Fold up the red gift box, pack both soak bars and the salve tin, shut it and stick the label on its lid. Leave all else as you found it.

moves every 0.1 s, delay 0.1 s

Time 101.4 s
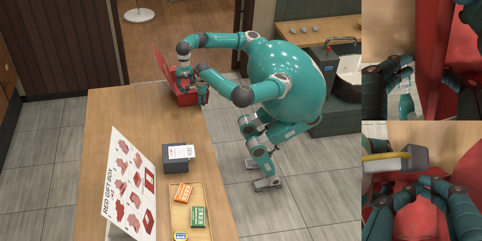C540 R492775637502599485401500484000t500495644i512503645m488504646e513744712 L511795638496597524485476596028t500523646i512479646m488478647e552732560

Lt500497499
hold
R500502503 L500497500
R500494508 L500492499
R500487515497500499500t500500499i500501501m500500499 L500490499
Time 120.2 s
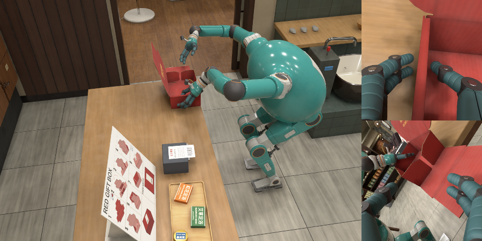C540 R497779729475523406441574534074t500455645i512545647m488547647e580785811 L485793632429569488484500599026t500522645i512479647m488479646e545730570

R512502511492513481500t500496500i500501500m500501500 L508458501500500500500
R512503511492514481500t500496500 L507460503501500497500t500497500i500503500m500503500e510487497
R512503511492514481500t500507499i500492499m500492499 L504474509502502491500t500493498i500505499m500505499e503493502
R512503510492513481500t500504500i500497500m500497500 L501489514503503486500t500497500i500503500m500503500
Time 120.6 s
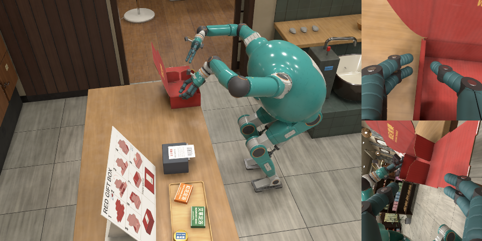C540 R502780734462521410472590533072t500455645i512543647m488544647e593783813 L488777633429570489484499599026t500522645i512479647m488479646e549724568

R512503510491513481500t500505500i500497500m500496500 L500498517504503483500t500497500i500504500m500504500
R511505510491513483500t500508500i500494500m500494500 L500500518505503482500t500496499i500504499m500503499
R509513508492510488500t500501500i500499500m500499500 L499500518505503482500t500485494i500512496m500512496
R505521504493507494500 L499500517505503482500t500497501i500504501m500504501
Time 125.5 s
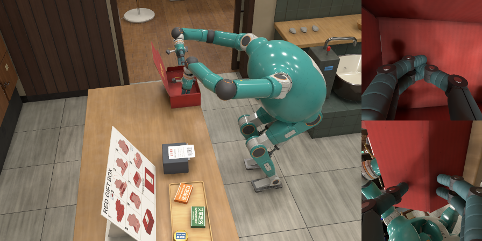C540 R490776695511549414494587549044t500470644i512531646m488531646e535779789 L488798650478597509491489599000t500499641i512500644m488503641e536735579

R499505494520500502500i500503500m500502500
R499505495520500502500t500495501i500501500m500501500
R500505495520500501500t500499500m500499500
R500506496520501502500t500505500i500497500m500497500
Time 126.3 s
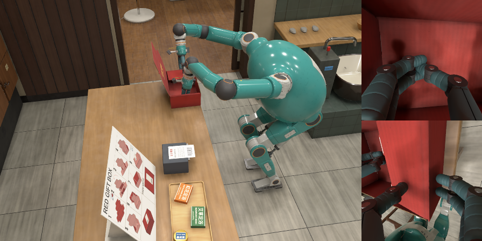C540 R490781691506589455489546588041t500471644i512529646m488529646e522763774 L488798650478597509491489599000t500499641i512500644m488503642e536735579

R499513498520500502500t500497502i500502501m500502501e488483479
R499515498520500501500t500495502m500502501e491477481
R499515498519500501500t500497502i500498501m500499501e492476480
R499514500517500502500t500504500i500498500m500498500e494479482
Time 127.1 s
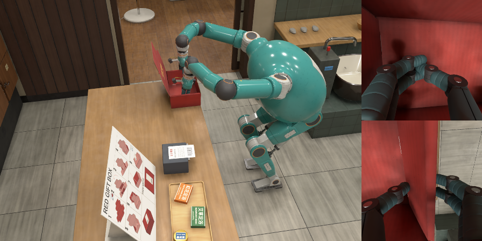C540 R490791692500600502488498599034t500474644i512525646m488525646e515749759 L488798650478597509491489599000t500499641i512500644m488503642e536735579

R499501504498500500500i500498500m500498500e503498506
R499500505497500499500t500504500i500498500m500498500e504500509
R499500505497500499500t500506499i500497500m500497500e504501509
R499501504497500499500t500508498i500497500e503502507
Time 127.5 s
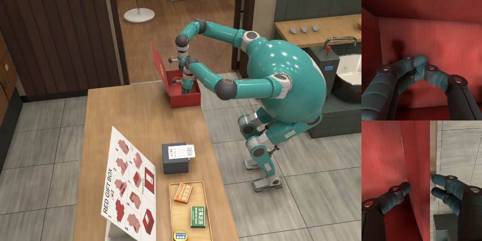C540 R490791693500600500488500599032t500474645i512523646m488523646e516748761 L488798650478597509491489599000t500499641i512500644m488503642e536735579

R499501504t500510497i500497499m500497499e502502505
R499500504i500497499m500497499
Rt500511497i500497499
Rt500512497m500498500
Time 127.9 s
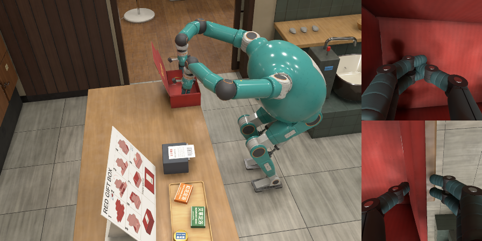C540 R490791694501600497488503599029t500474645i512519645m488519645e517748763 L488798650478597509491488599000t500499641i512500644m488503642e536735579

Rt500511497i500499500
Rt500512497i500498500m500498500
Rt500513497i500497500m500497500 L500508498
Rt500514496m500497499
hold
Ri500498500
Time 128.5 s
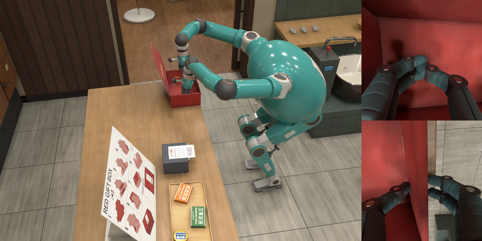C540 R490791693501600497488503599023t500476645i512516644m488516645e517748763 L488798650478597510491488599000t500500642i512500644m488503642e536735579

hold
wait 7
R499500504493501500500t500515495i500498499m500498500
R499500505487501499500t500516495i500497499m500497500
R499500506485500498500t500517494i500495498m500495499
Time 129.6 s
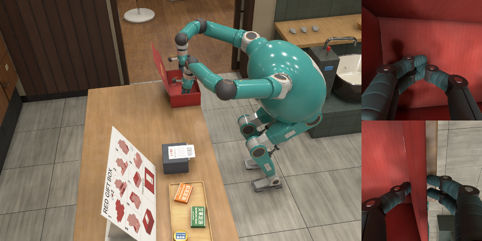C540 R490791693501600490488510599021t500476645i512515644m488515644e518749765 L488798650478597510491488599000t500500642i512500644m488503642e536735579

R499501505485500498500
R499501504490500499500i500496499
R499500503495500500500t500517494
hold
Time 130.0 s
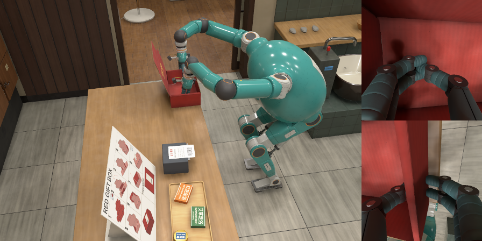C540 R490791694503596474488526596020t500477645i512513644m488513644e522752773 L488798650478597510491488599000t500500642i512500644m488503642e536735579

hold
hold
R499500501506500500500t500514496i500499500m500499500
R499499501512500501500t500512497i500501501m500500501
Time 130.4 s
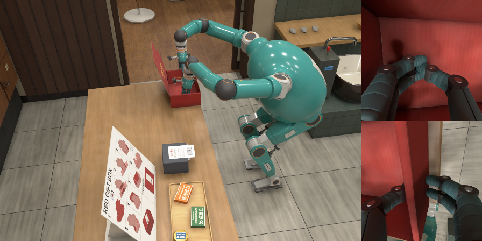C540 R490791694503596474488526596020t500477646i512513644m488513644e522752774 L488798650478597510491488599000t500500642i512500644m488503642e536735579

R499500500515500501500t500510497i500502501m500501501
R499500500516501501500t500508497
R499501500516501501500t500507498
R499502500516500501500t500506498i500501500m500500499e491486477
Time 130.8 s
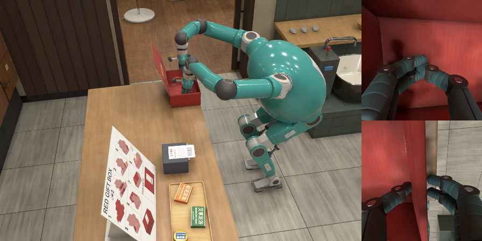C540 R490790693501600495488505599021t500477645i512516645m488515645e518749765 L488798650478597510491488599000t500500642i512500644m488503642e536735579

R498502501516500501500e494482477
R499503501515500501500t500505499e495482477
R499503502510500501500i500501500
hold
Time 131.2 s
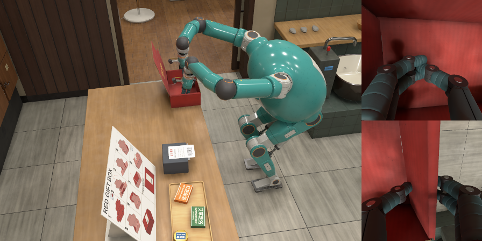C540 R490790693498599515488485598022t500477645i512517645m488516645e515742755 L488798650478597510491488599000t500500642i512500644m488503642e536735579

Rt500505499
hold
Rt500508498i500498499m500498499
Rt500519494i500490497m500490497
Rt500530487i500482493m500481492
Rt500534482i500479490m500477489
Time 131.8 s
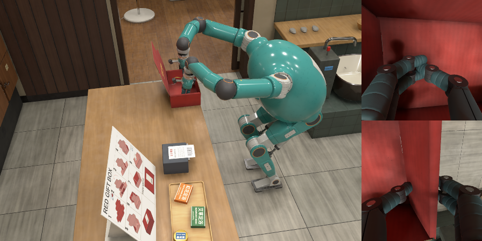C540 R490790693498599516488484598020t500478645i512515645m488515645e515741754 L488798650478597510491488599000t500500642i512500644m488503642e536735579

Rt500534482i500479490m500477489
Rt500531484i500479491m500477489
Rt500522488i500482492m500479490
hold
hold
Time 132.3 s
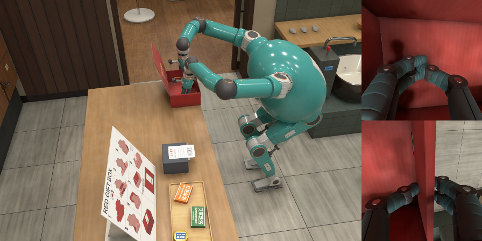C540 R490790694498599517488483598004t500489642i512510643m488509643e515742754 L488798650478597509491488599000t500500642i512500644m488503642e536735579

hold
hold
R499502499
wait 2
R499504499507500500500e498492487
R499505498514500501500e496487475
R499505498514500501500e497487476
R498505499510500501500t500522489i500481491m500478488e498492483
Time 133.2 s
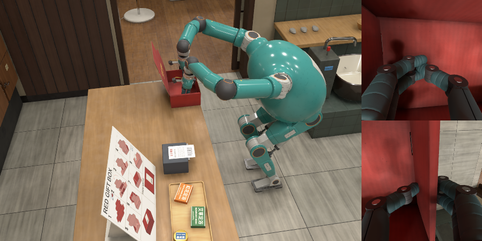C540 R490791694497596527488473596004t500489641i512510643m488510643e514739749 L488798650478597510491488599000t500500642i512500644m488503642e536736579

Re499497491
R498505501502500500500
Rt500520490i500480490m500477487
hold
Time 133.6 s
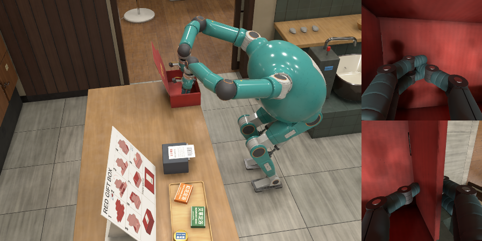C540 R490791694495594535489465593004t500490641i512511644m488510643e514736744 L488798650478597510491488599000t500500642i512500644m488503642e536736579

Rt500518492i500483492m500481490
R498506501t500513496i500487495m500485493
R498507501t500507499i500492497m500489495e501496499
R498508501t500503500i500494498m500492496e501495498
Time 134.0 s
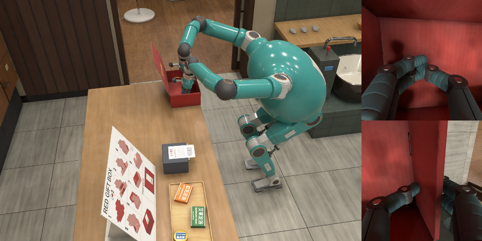C540 R490791693495594535489465593004t500490642i512511644m488511644e514736744 L488798650478597510491488599000t500500642i512500644m488503642e536736579

R498509502t500500501i500496499m500493497e501496499
Rt500499501i500495498m500494497
R499506501i500496499m500492497
Rt500501500i500497499m500494498
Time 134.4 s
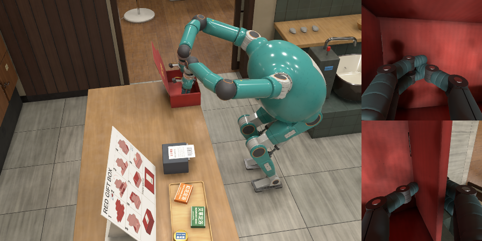C540 R490792694496593535489464593007t500487644i512511644m488511643e515734744 L488798650478597510491488599000t500500642i512500644m488503642e536735579

Rt500501500i500498499m500495498
Ri500499499
Rt500501500m500496498
Rt500505499i500495499m500493498
Rt500516494i500487495m500485494
R499502500t500527486i500479490m500477489e501496498
Rt500527485i500479489m500477487e501496498
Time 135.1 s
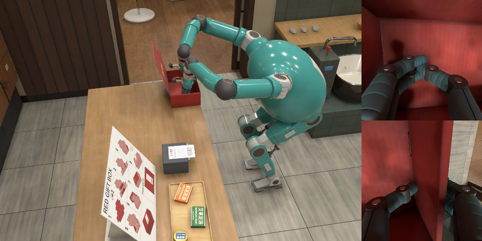C540 R490793694496593535489464593007t500487644i512510644m488510643e515734744 L488798650478597510491488599000t500500642i512500644m488503642e536735579

Rt500525486i500481490m500479489
Rt500519491i500485493m500483492e501496498
Rt500512495i500490496m500489495
R499501501t500504499i500497499m500496499
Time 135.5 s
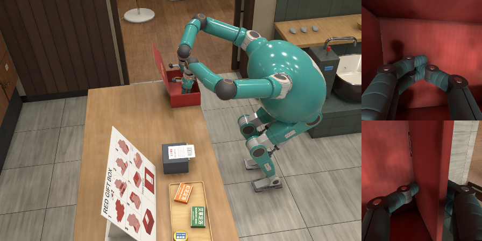C540 R490793694496594535489465593005t500488644i512510644m488510643e516732744 L488798650478597510491488599000t500500642i512500644m488503642e536735579

Rt500499500i500501500m500501500
R499501500t500499500i500502500m500502500
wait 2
Rt500498500i500503500m500502500
Rt500497499
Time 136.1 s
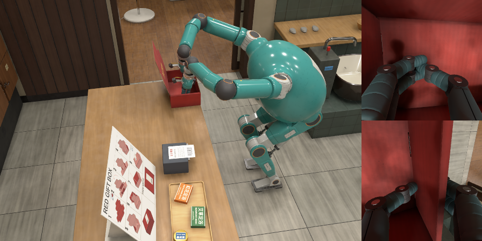C540 R490792694496593535489464593010t500485644i512512644m488512644e516731744 L488798650478597510491488599000t500500642i512500644m488503642e536735579

Ri500502500
Rt500498499
R499500500
R499499500496500499500t500499501i500502501m500502501
R499498500491500499500t500498501i500504501m500504501
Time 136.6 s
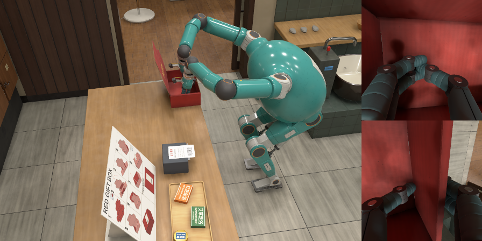C540 R490793694496593535489464593015t500482643i512514644m488514644e516731744 L488798650478597509491488599000t500500642i512500644m488503642e536735579

R500497501486500499500t500498502i500505502m500505502
R500496501483500498500t500498501m500505501
R499496502481501498500i500503501m500503501e511502533
R499496501482500498500m500502501
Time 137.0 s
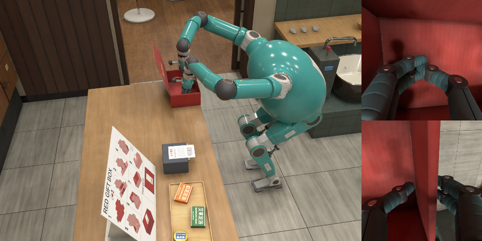C540 R490791694498598518488482598022t500480645i512518646m488518646e518732753 L488798650478597510491488599000t500500642i512500644m488503642e536735579

R500497501488500499500
R500500500
hold
Rt500499500
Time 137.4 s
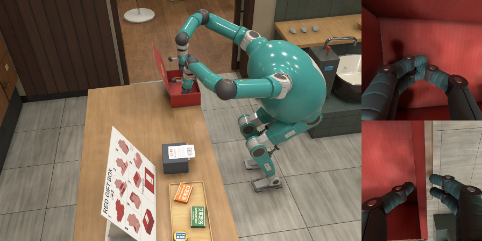C540 R490790694500600500488500599024t500479645i512520646m488520646e521733762 L488798650478597509491488599000t500500642i512500644m488503642e536735579

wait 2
Rt500501500i500499500m500499500 Lt500494497i500505498m500502500
Rt500506499i500496499m500496499 Lt500493497
Rt500501500i500499500m500499500
Rt500506499i500495499m500495499 Li500505497
Rt500500501i500499501m500499501
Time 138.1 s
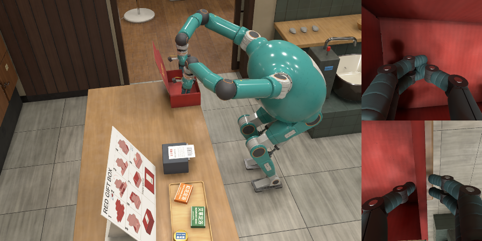C540 R490790694500600500488500599017t500483645i512517646m488517646e520733762 L488798650478597510491488599000t500500642i512500644m488503642e536735579

Rt500504499i500497499m500497499 Li500506497
Rt500501501i500498501m500498501 Lm500503500
Rt500503499i500498499m500498499
Rt500507497i500494498m500494498
Rt500501500i500499500m500498500
Rt500504499i500497499m500497499
Rt500508497i500494498m500494498
